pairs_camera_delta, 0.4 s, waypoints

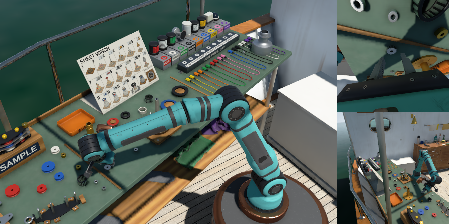R -263 217 1499, 9 38 92, -98 -12 15, 44. Base. Camera 1168, 0 -77 -64

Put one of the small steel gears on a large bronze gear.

position x=+0 y=+19 z=+17 | base forward=+0 left=+0 turn_left=+0.0
